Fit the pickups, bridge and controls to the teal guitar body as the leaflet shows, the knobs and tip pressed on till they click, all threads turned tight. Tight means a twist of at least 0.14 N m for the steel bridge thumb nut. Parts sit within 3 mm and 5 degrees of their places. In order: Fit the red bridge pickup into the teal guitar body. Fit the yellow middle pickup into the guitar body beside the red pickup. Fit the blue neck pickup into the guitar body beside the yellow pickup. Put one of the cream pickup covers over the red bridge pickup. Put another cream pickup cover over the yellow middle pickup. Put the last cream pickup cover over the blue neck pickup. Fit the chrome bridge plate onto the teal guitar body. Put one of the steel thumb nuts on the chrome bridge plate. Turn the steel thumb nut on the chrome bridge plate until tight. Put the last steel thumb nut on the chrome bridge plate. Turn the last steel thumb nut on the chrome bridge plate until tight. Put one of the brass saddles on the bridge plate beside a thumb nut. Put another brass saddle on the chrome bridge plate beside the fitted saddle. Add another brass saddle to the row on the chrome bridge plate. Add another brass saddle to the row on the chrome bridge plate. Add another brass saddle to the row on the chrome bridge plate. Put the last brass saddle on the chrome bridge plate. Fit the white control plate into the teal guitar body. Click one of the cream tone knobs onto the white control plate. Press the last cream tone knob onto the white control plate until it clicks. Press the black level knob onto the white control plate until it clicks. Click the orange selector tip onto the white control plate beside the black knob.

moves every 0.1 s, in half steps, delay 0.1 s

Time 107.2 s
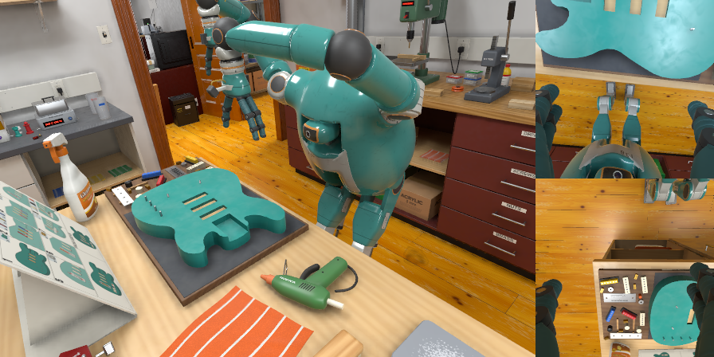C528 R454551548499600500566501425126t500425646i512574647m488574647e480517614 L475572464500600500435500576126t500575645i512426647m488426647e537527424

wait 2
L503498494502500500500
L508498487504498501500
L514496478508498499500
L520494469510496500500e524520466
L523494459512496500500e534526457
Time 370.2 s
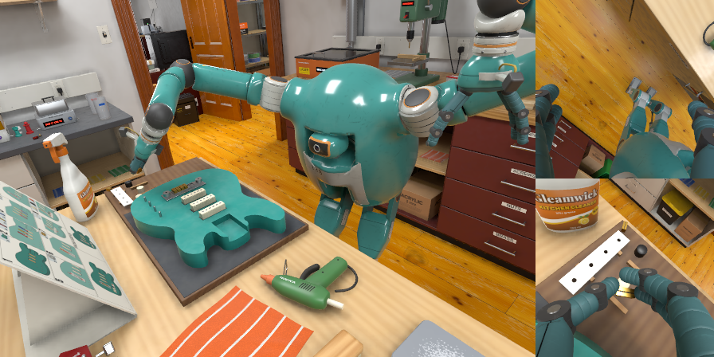C528 R388603483442575532519475595007t500486645i512503644m488517647e424547540 L591564395500600500401500514126t500575645i512426647m488426647e655536419

R540500479502570502500t500502500i500502501m500494499e506484404
R540500482502568502500m500495499e515474413
R540498482500568500500e520474422
R538498482500568500500e522478431
R535500484500568502500e521484435
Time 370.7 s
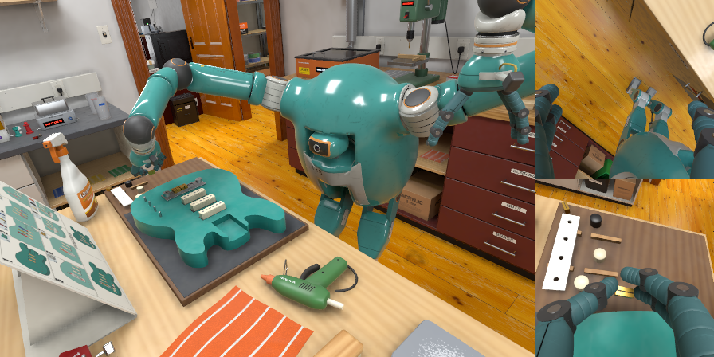C528 R399603478474574562574473562009t500485646i512504645m488516647e426542515 L591564395500600499401500514126t500575645i512426647m488426647e655536419

R537500484500568502500e516496452
R537500484498568500500t500504498m500495498e507510469
R537502488500568498500t500503498e504514476
R537502488500568500500e505504483
R537500486500568500500t500503499e501504496
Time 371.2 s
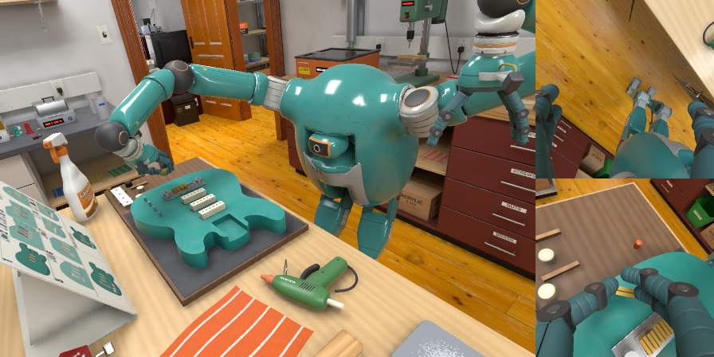C528 R410603475518574565596473504008t500485645i512504645m488516647e429542502 L591564395500600500401500514126t500575645i512426647m488426647e655536419

R537500486500568500500e496504510
R536506490500566500500
R536504492500560500500
R536504490498548500500t500505499
R541510489498536500500t500503499m500496499
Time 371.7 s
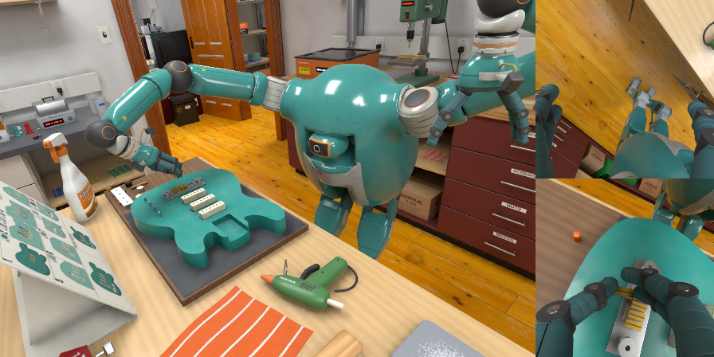C528 R422603471552573544581473449009t500485645i512504645m488516647e428543506 L591564395500600500401500514126t500575645i512426647m488426647e655536419

R537512488500524500500
R524514492500512500500t500503499
R511512496
R504508499
hold
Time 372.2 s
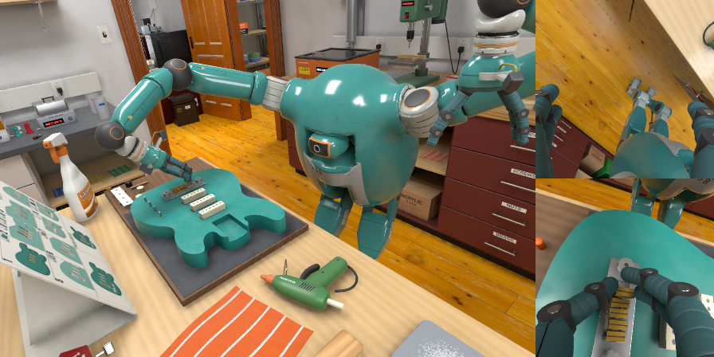C528 R429606468558574535573473437009t500485645i512504645m488517647e427542511 L591564395500600500401500514126t500575645i512426647m488426647e655536419

hold
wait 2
R500504500500498502500
R500510500
R502510500
R502510500
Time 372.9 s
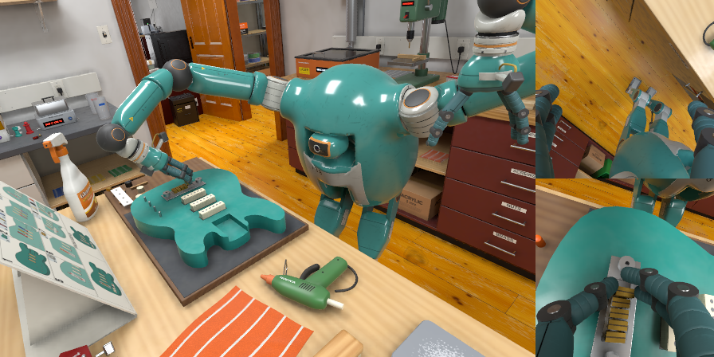C528 R429608468557574535573473438009t500485645i512504645m488517647e427542511 L591564395500600500401500514126t500575645i512426647m488426647e655536419

R500508500
R500508500
R500508500
R500508500
hold
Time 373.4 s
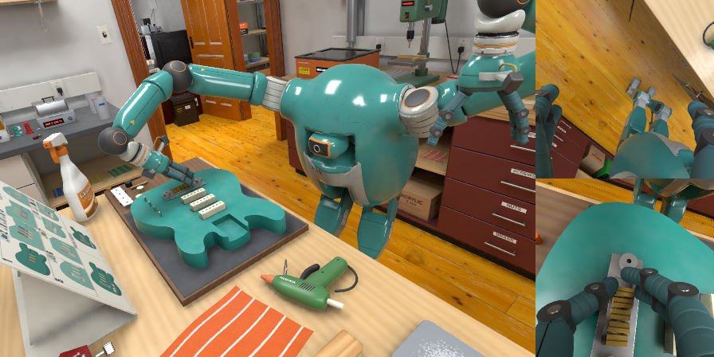C528 R429610468557574535574473438009t500485645i512504645m488517647e426543510 L591564395500600500401500514126t500575645i512426647m488426647e655536419

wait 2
Rt500502499m500497499
Rt500501500m500499500
Rt500499500i500502500m500501500
Rt500497500i500503500m500503500
Rt500496500i500505500m500504500
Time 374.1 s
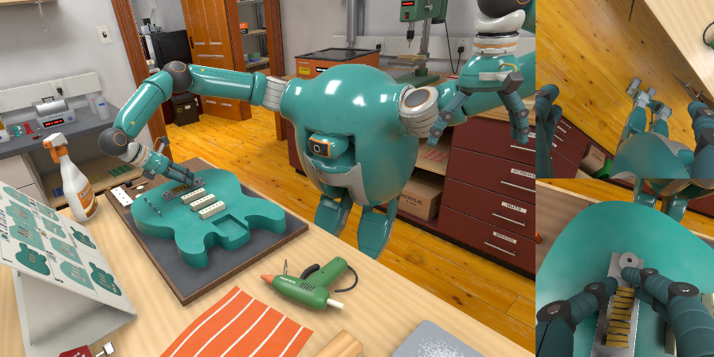C528 R429610468557574535574473438010t500484646i512505645m488518647e426544510 L591564395500600500401500514126t500575645i512426647m488426647e655536419

Rt500493500i500511501m500507500
Ri500514501m500505500
Ri500512501m500502500
Ri500508501
hold
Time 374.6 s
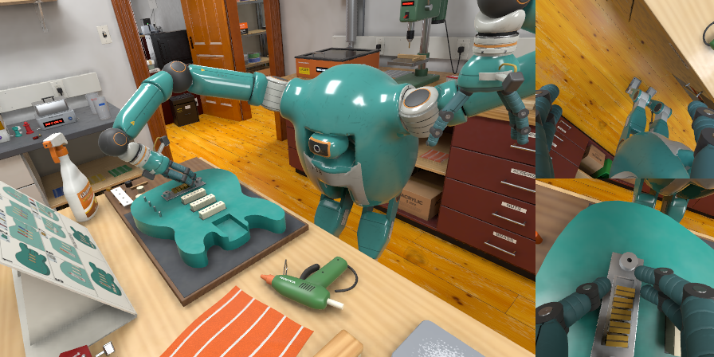C528 R429610468557574535574473438028t500477646i512519646m488523647e426544510 L591564395500600500401500514126t500575645i512426647m488426647e655536419

R500494500
R500482500
R487472504500498500500i500501500
R463466512500492502500
R440470518499480504500t500505500i500495500m500494500
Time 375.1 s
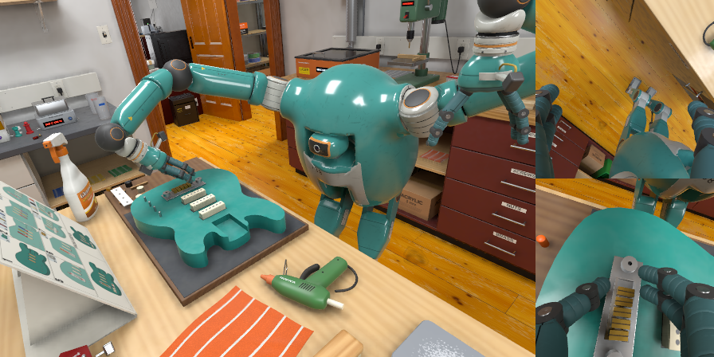C528 R427606469556574536574473439029t500477646i512522647m488523647e427542511 L591564395500600500401500514126t500575645i512426647m488426647e655536419

R427482522495458505500
R427492524493442507500t500505500i500495500m500494500
R431494523492436509500t500503499i500497499m500497499
R433496521490434508500t500502500i500498500
R433498521489432506500i500499500
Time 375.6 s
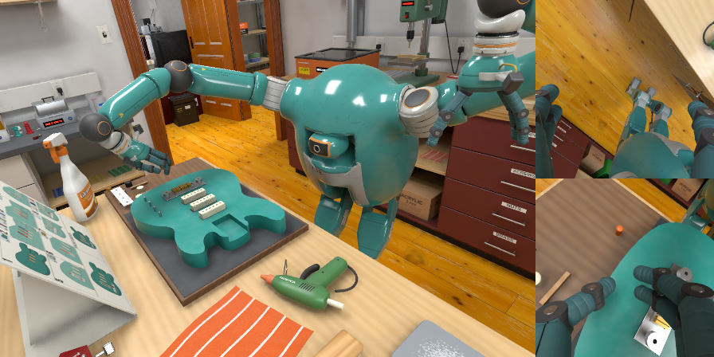C528 R407602475531580551595476480017t500482645i512517646m488517647e428543507 L591564395500600500401500514126t500575645i512426647m488426647e655536419

R433500523487432504500
R433500525485434504500
R433498525486434502500
R435496525488434498500
R433498525489434496500
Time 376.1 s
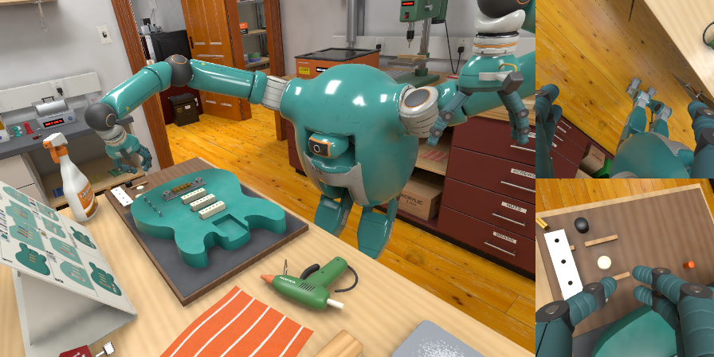C528 R387602482495588548588481543016t500483646i512516647m488516646e427540516 L591564395500600500401500514126t500575645i512426647m488426647e655536419

R433500525487436496500e496494556
R433500525487436494500
R432500527489434492500
R430504527490434490500
R433506525490434488500
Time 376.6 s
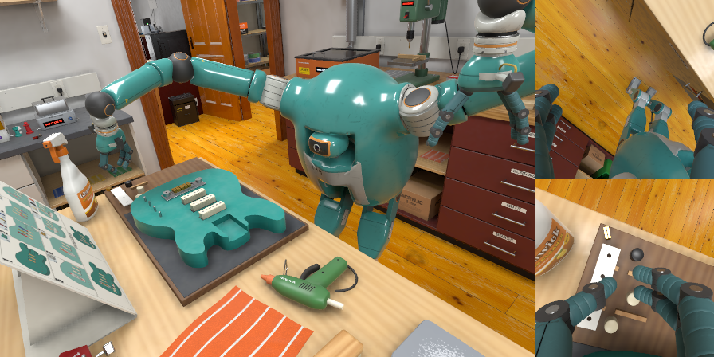C528 R368602488476593528545485588016t500483646i512516647m488516646e425540530 L591564395500600500401500514126t500575645i512426647m488426647e655536419

R435514525492438486500
R439524524494444489500
R450536518495454491500
R465544512499468494500
R479542506500482498500
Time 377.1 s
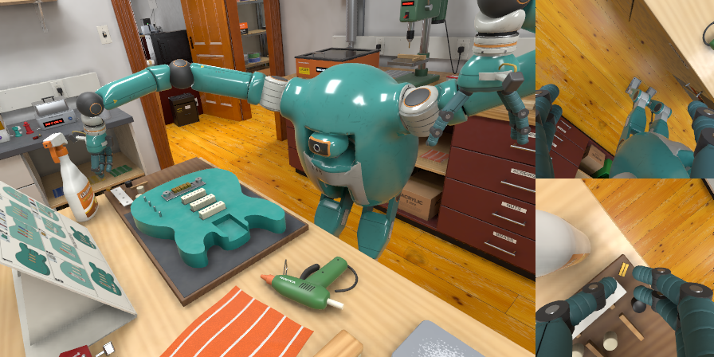C528 R352609493477597509495489599016t500483646i512516647m488516646e423546535 L591564395500600500401500514126t500575645i512426647m488426647e655536419

R491532503
R498520502
hold
hold
hold
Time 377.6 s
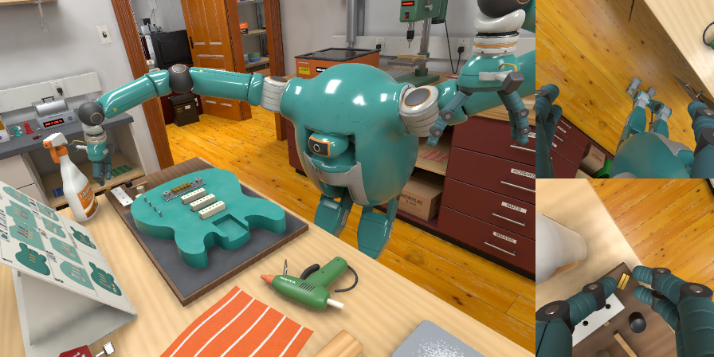C528 R350615494476597508490489599016t500483646i512516647m488516646e422549534 L591564395500600500401500514126t500575645i512426647m488426647e655536419

R500504502
R500512502
R500522502498500498500
R500528502498502498500
R500526500
R500524500
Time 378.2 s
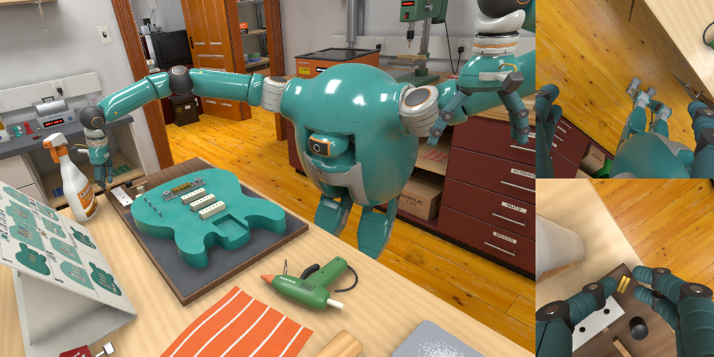C528 R350619494477597508490490599016t500483646i512516647m488516646e422551534 L591564395500600500401500514126t500575645i512426647m488426647e655536419

R500518500
R500510500
R500504500e499496494
hold
hold
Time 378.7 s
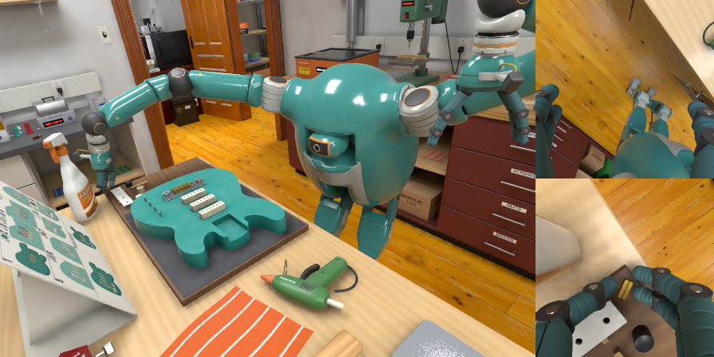C528 R350623494477597508491490599016t500484645i512516647m488516646e422552533 L591564395500600500401500514126t500575645i512426647m488426647e655536419

Rt500504500i500496500m500497500
Rt500505500i500495500m500496500
Ri500495500
Rt500505500i500495500m500496500
Rt500505500i500495500m500496500
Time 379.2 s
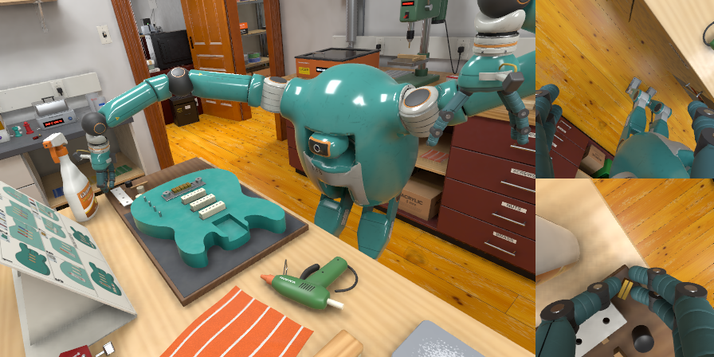C528 R350623494477597508491490599007t500488645i512511647m488513646e422552533 L591564395500600500401500514126t500575645i512426647m488426647e655536419

Ri500495500m500496500
Rt500499500i500495500m500501500
Rt500502499i500498499m500498499
Rt500506497i500497498m500495498
Rt500509496i500496497m500493497
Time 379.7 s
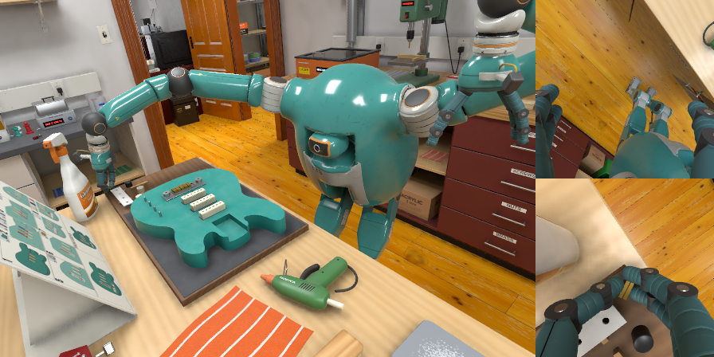C528 R350623494477597508491490599001t500491645i512505646m488512647e422552533 L591564395500600500401500514126t500575645i512426647m488426647e655536419

Rt500507497
Rt500507497m500492497
Rt500506498
hold
hold
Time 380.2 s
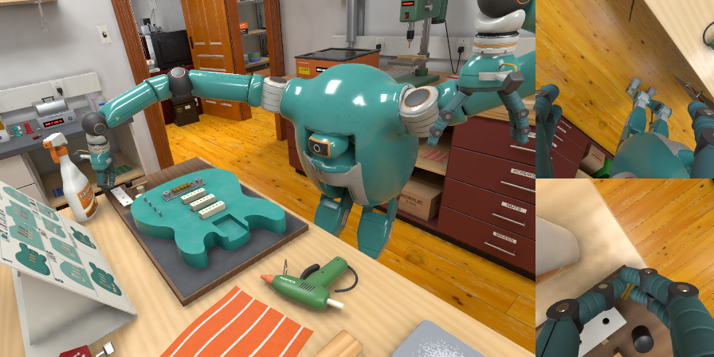C528 R350623494477597508491490599000t500493645i512503645m488512646e422552533 L591564395500600500401500514126t500575645i512426647m488426647e655536419

R500494500
R500488500
R500474500
R502460500500502500500
R514440502500506500500
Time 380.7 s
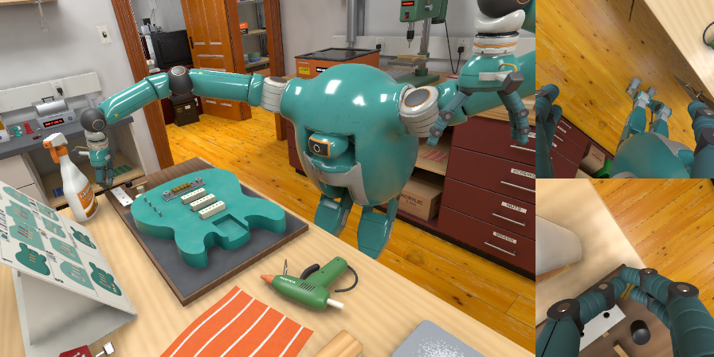C528 R350619494477597508491490599000t500493645i512503645m488512646e422551533 L591564395500600500401500514126t500575645i512426647m488426647e655536419

R534426506500510500500
R565432511500518500500
R593450516500528500500
R606474518500532500500
R613492517500532500500
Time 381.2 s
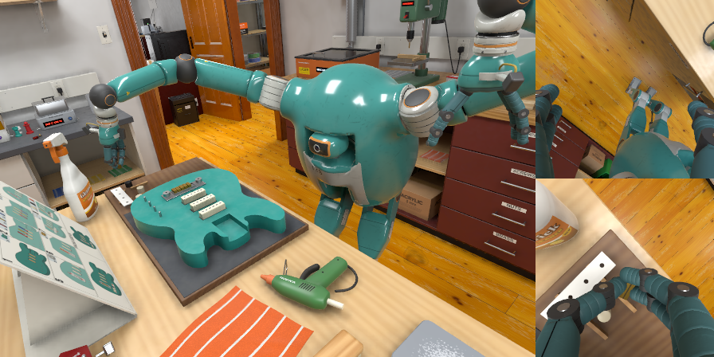C528 R367603497478597511507490599000t500493645i512503645m488512646e426544546 L591564395500600500401500514126t500575645i512426647m488426647e655536419

R615508518500532498500
R609520517500530498500
R589540513500528498500
R569558512500524498500
R543564507500518498500
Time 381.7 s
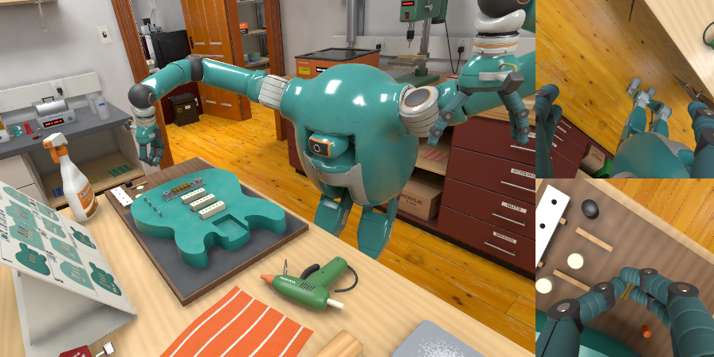C528 R395609502482597516534491593000t500493645i512503645m488512646e430546561 L591564396500600500401500514126t500575645i512426647m488426647e655536419

R522556504500510498500
R508542501
R502528500m500491496
hold
hold
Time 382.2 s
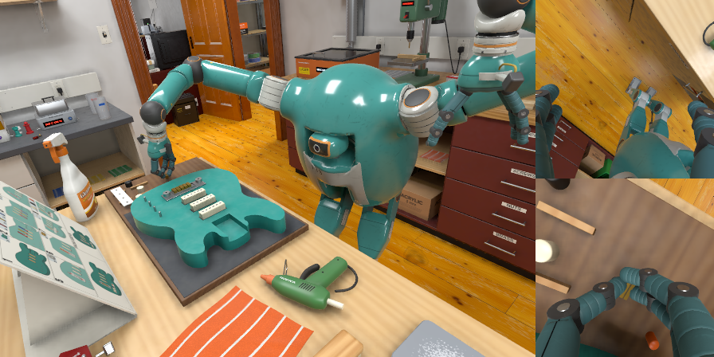C528 R399621503484597518540490591000t500493645i512503645m488512646e429548561 L591564395500600500401500514126t500575645i512426647m488426647e655536419

R500500500
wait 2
R498504498500492500500
R499508496500486500500
R498508498500488500500
R498506500502492500500
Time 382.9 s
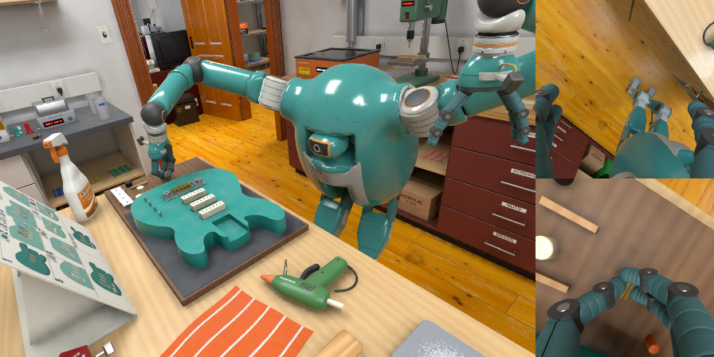C528 R399622502483597517535490593000t500493645i512503645m488511646e429548561 L591564395500600500401500514126t500575645i512426647m488426647e655536419

R500506500
R500506498
R500506500
R500504500
R500502500
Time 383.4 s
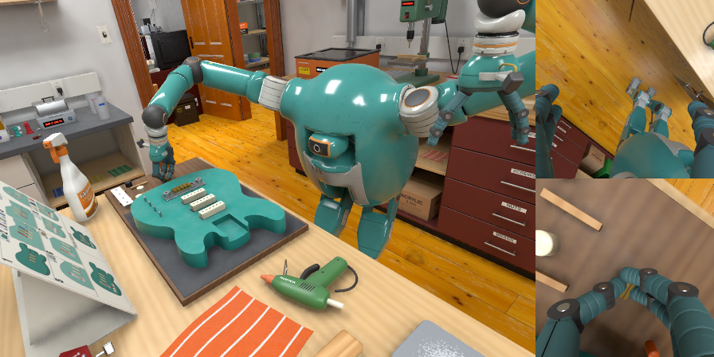C528 R399623502482597517532489594000t500493645i512503645m488511646e429548561 L591564395500600500401500514126t500575645i512426647m488426647e655536419

hold
hold
Rt500503499i500499500m500495499
Rt500501500i500499500m500499500
Rt500498500i500502500m500502500
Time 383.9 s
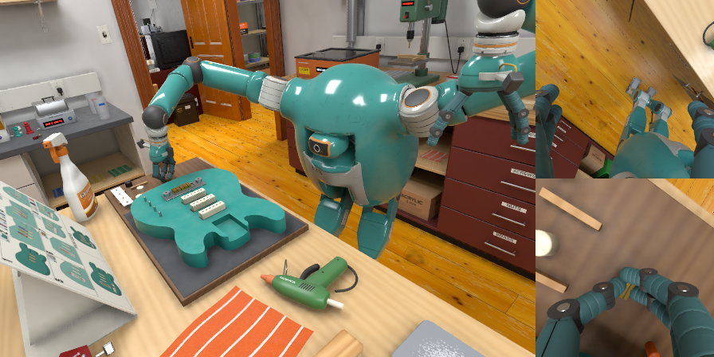C528 R399624502482597517532489594000t500493645i512504645m488512647e429548561 L591564395500600500401500514126t500575645i512426647m488426647e655536419

Rt500497500i500503500m500503500
Rt500496500i500505500m500504500
Rt500492500i500508501m500506500
Rt500491500i500508501m500504500
Rt500491500i500507501m500500499
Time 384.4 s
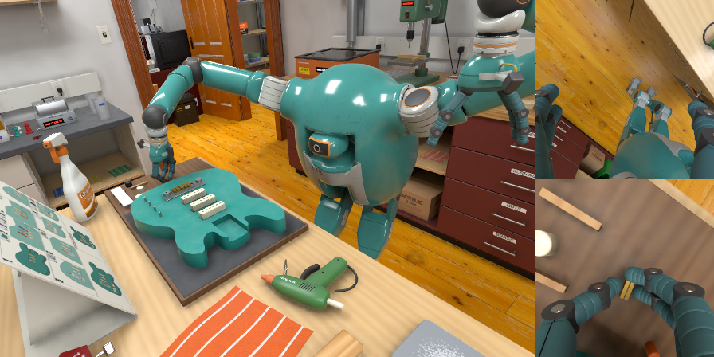C528 R399624502482597517532489594009t500487645i512509645m488517647e429548561 L591564395500600500401500514126t500575645i512426647m488426647e655536419

Rt500493501i500505501m500498500
Rt500494501
R500496500
R500486500
R500476500500504500500t500501500
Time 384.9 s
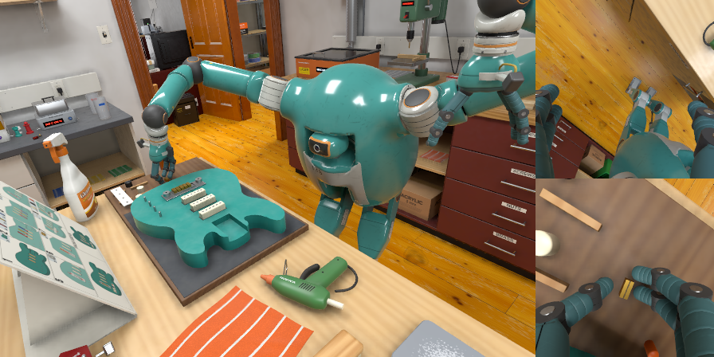C528 R399623502482597517532489594020t500479645i512515646m488516647e429548561 L591564395500600500401500514126t500575645i512426647m488426647e655536419

R502468500502514502500t500504500
R502474498505530507500t500498500i500507500m500506500e497486481
R501488496508548510500t500497500
R499494496512558510500
R500500498515562509500
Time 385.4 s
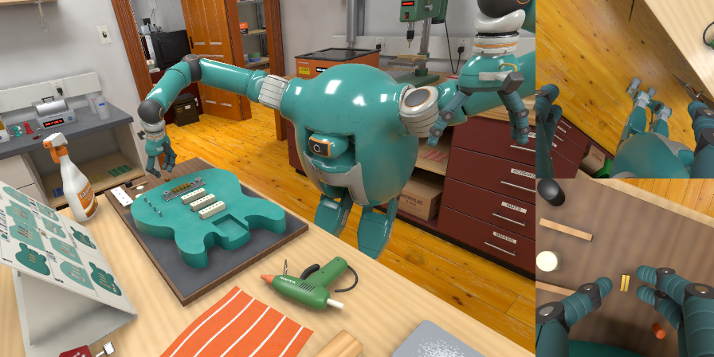C528 R399617502484595526557488581026t500478645i512521646m488520647e429546557 L591564395500600500401500514126t500575645i512426647m488426647e655536419

R500500498515562509500
R498500498517562507500
R498500498518562503500e490492439
R498500498516562501500
R498498500516562501500
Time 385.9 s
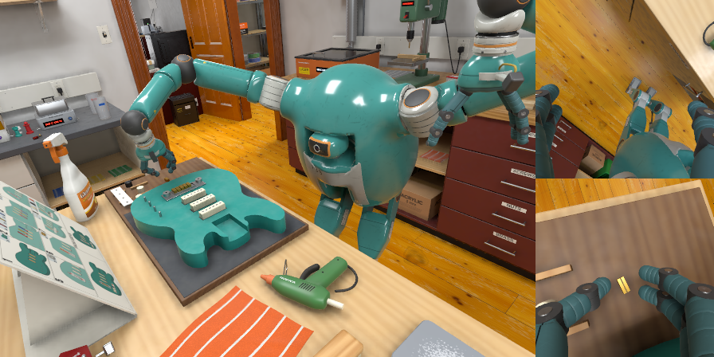C528 R399617502502589546593482532028t500477645i512522646m488522647e425543542 L591564395500600500401500514126t500575645i512426647m488426647e655536419

R500500500516562499500
R498500500515562494500
R498500502515560493500
R498500502514556492500
R498500502511552494500e496516475
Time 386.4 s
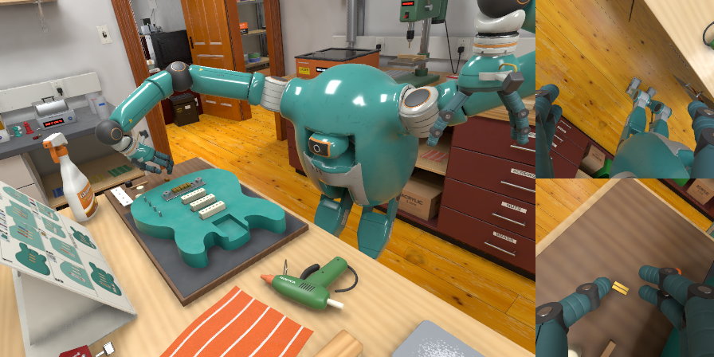C528 R399616502535580549593477472028t500477645i512522646m488522647e423547530 L591564395500600500401500514126t500575645i512426647m488426647e655536419

R500500502507544493500
R500500502505534493500
R502500502505522495500
R504498503502512498500
hold
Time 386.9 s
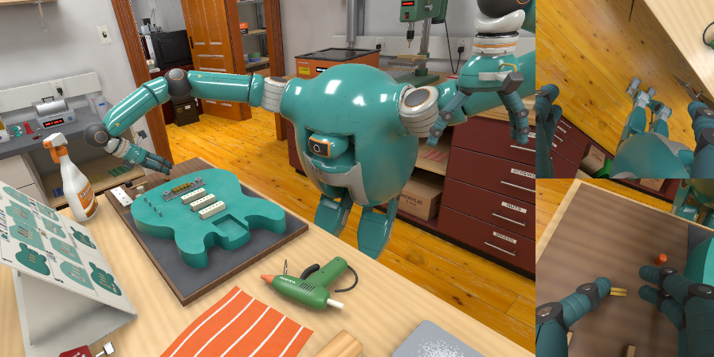C528 R400616502554574539577475441028t500477645i512522646m488522647e422551525 L591564395500600500401500514126t500575645i512426647m488426647e655536419

hold
hold
hold
R498508500500496500500
R498516500500492498500
R498526500500486498500
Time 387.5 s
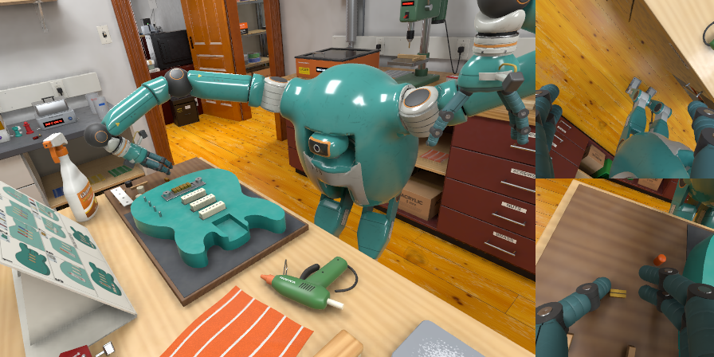C528 R400616503554575539577475441028t500477645i512522646m488522647e422551526 L591564395500600500401500514126t500575645i512426647m488426647e655536419

R498532500500482500500
R498526500500486500500
R500516500500492500500
R500508500
hold
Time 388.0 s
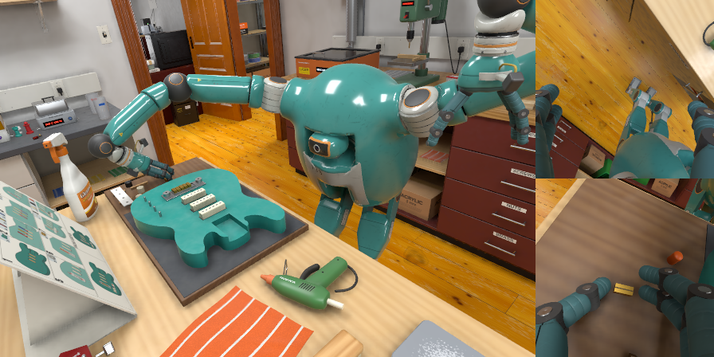C528 R399623503550574546583474451028t500477645i512522646m488522647e421554523 L591564395500600500401500514126t500575645i512426647m488426647e655536419

hold
Rt500504500i500496500m500495500
hold
Ri500496500m500495500
Rt500504500i500496500m500495500
Rt500504501i500496501m500495500
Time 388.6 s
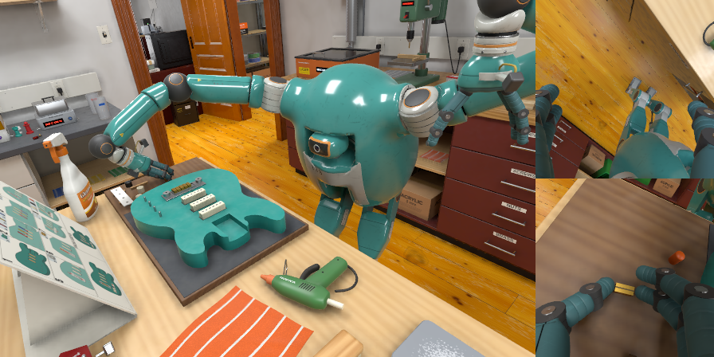C528 R399623503549574546584475451020t500481645i512519646m488518647e421554523 L591564395500600500401500514126t500575645i512426647m488426647e655536419

Ri500496501m500495500
Rt500498500i500495500m500499499
Ri500494499m500500499
Ri500494499
Rt500499500i500495500
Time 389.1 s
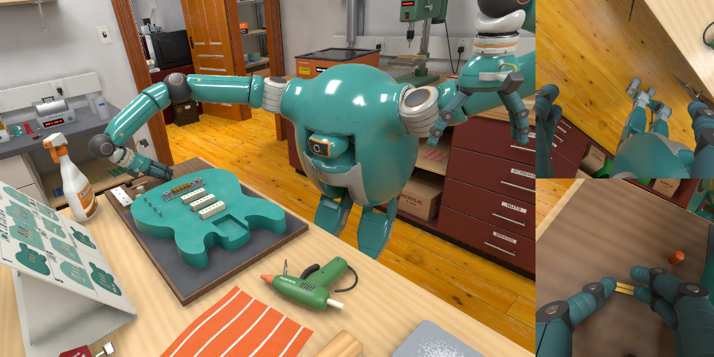C528 R399623503549574546583475451015t500482645i512513647m488516647e421554523 L591564395500600500401500514126t500575645i512426647m488426647e655536419

Ri500495500
Ri500495500
Rt500501500i500499500m500499500
Rt500504499i500499499m500496499
Rt500507498i500497498m500494498
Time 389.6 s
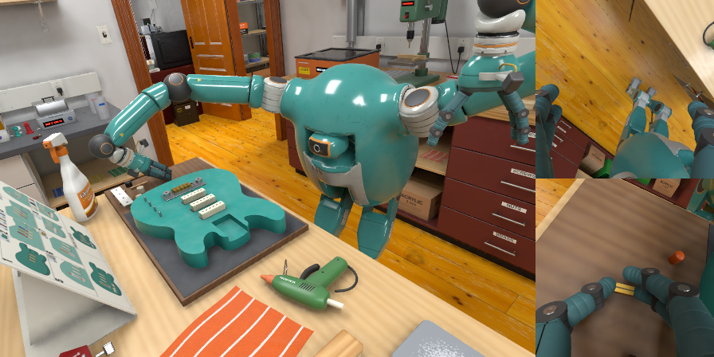C528 R399623503549574546583475451012t500482645i512506647m488516647e421554523 L591564395500600500401500514126t500575645i512426647m488426647e655536419

Rt500506498
Rt500503499i500499499
Rt500501500m500495499
Ri500501501
hold
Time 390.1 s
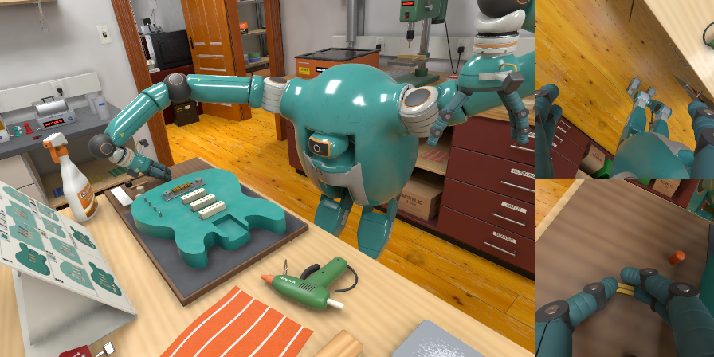C528 R399623503549574546583475451009t500484645i512504645m488516647e421554523 L591564395500600500401500514126t500575645i512426647m488426647e655536419

Rt500503499
R500498500
R500492500
R500482500
R500468498
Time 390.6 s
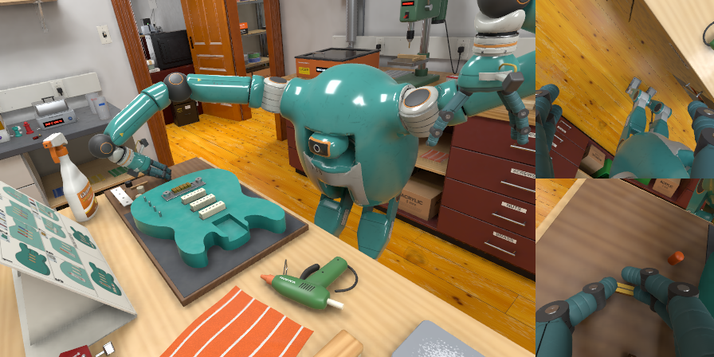C528 R399622503549574546583475451010t500484645i512505646m488515647e422553523 L591564395500600500401500514126t500575645i512426647m488426647e655536419

R505450493
R515430484500502500500
R534428465500506500500e510462502
R555442440500508498500e514464490
R570464423500508498500
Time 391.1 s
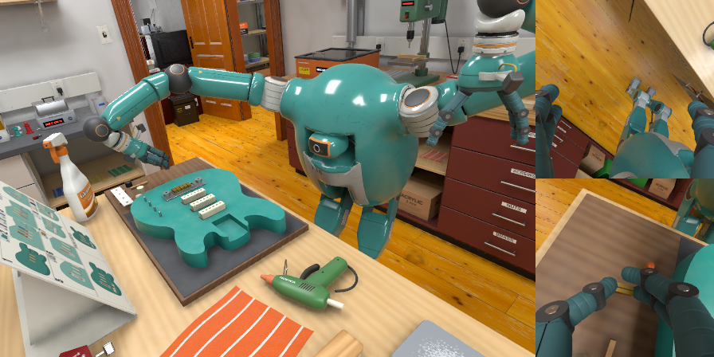C528 R403608499550574544583475450010t500484645i512505646m488515647e423546525 L591564396500600500401500514126t500575645i512426647m488426647e655536419

R577484416500508498500t500504499i500499499
R575498420500508498500
R567504426498508500500i500498499m500494498
R557508439498506500500t500505499m500493498
R547510451498504498500t500506498i500498499m500492497
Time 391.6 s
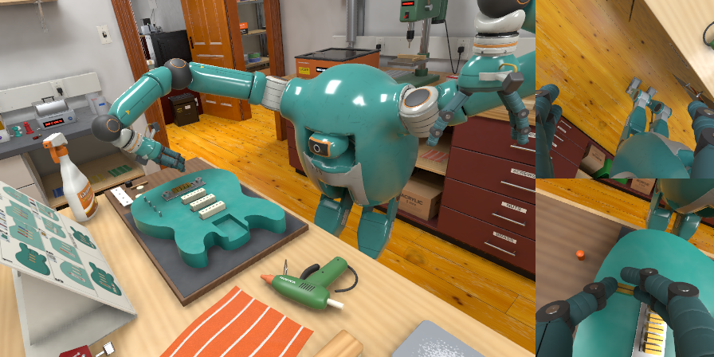C528 R423603478554574541579474444009t500484645i512504645m488516647e425542517 L591564395500600500401500514126t500575645i512426647m488426647e655536419

R532514467t500503499i500500501m500495498
R518516481t500502499i500501501e503502484
R508514491e504498490
hold
hold
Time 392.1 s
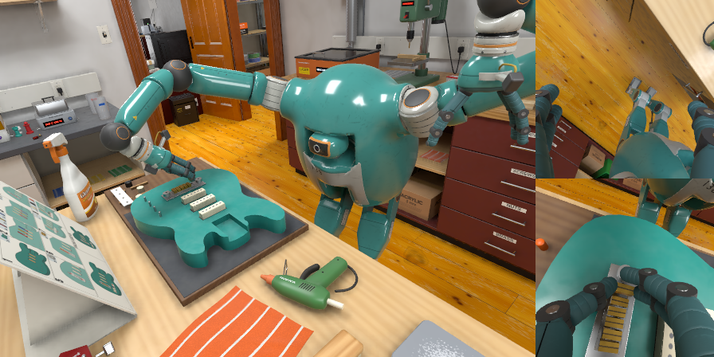C528 R431606469555574540577473443009t500484645i512504645m488515647e426543511 L591564395500600500401500514126t500575645i512426647m488426647e655536419

hold
hold
hold
R500504500
R500508500
R500510500
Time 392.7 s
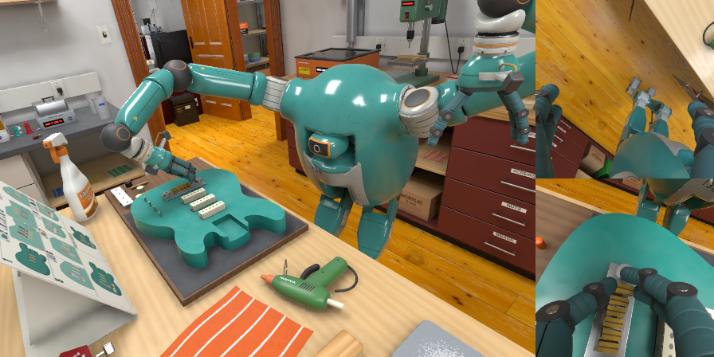C528 R431607469555574539577473443009t500484645i512504645m488515647e426543511 L591564395500600500401500514126t500575645i512426647m488426647e655536419

R498510500
R498508500
R500508500
R500508500500498502500
R500508500
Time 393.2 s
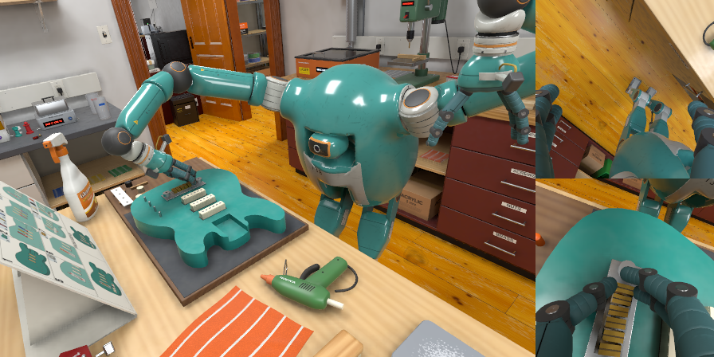C528 R431610469555574540577473443009t500484645i512504645m488515647e426544511 L591564395500600500401500514126t500575645i512426647m488426647e655536419

R500504500500500500500
hold
hold
Rt500502499m500498499
Rt500501500m500499500
Rt500498500i500502500m500501500
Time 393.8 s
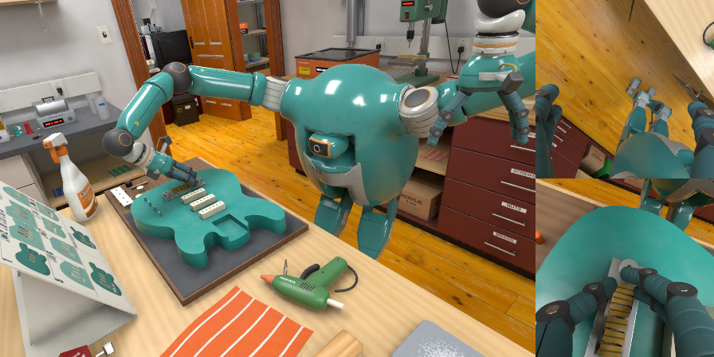C528 R431610469554574540578473443009t500484645i512504645m488515647e426544511 L591564395500600500401500514126t500575645i512426647m488426647e655536419

Rt500497500i500503500m500503500
Rt500496500i500505500m500504500
Rt500494500i500511501m500506500
Rt500497500i500513501m500503500
Rt500499500i500511501
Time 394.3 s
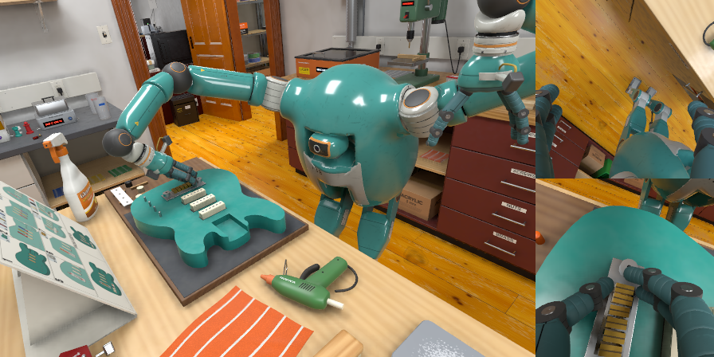C528 R431610469554574540578473443018t500479646i512509646m488520647e426544511 L591564395500600500401500514126t500575645i512426647m488426647e655536419

hold
hold
R500494500i500502500
R500484500
R498472500500496502500
